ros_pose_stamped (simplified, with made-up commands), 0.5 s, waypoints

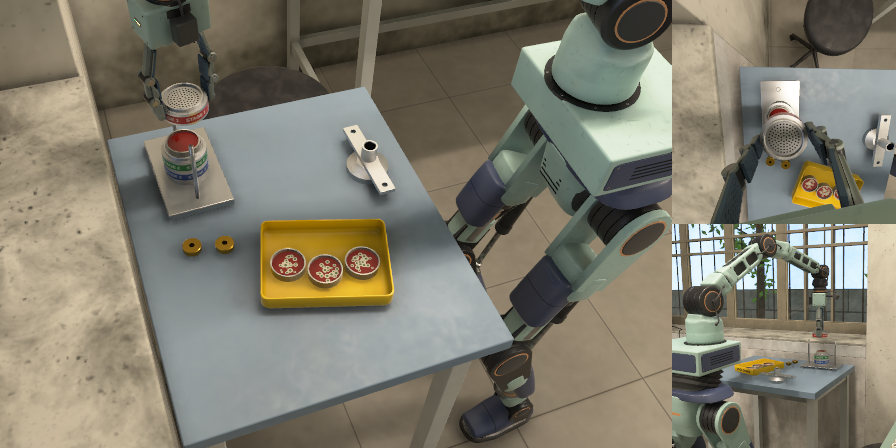R 645 -167 181, -1 0 -100, -95 -31 1, 72. Base. Camera 733 699 929, -24 -58 -78, -95 32 5
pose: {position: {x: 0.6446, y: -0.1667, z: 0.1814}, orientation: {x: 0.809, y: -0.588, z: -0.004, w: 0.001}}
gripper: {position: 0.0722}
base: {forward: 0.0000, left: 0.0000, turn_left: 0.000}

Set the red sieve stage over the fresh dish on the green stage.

pose: {position: {x: 0.6541, y: -0.1712, z: 0.1107}, orientation: {x: 0.809, y: -0.588, z: 0.002, w: 0.000}}
gripper: {position: 0.0643}
base: {forward: -0.0001, left: 0.0001, turn_left: 0.000}
